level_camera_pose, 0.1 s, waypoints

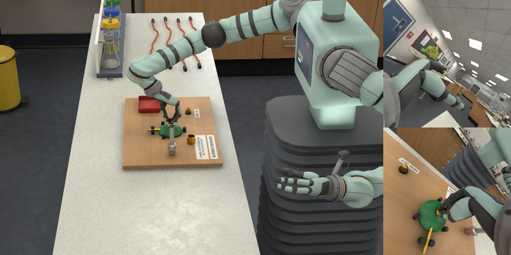R -58 1076 1888, 0 100 0, 98 0 -17, 5, tips 13 31 104, 19 47 105, 5 49 105. L 227 853 1234, -95 -11 29, 25 30 92, 81, tips 13 10 103, 18 -89 104, 3 -89 105. Base. Camera 1145, 1 51 86, 100 -1 0
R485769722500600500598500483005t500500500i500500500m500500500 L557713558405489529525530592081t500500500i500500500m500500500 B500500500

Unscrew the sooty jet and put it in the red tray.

R485769721500600500593500536000t500509497i499495498m500495498 L557713559405489529525530592081
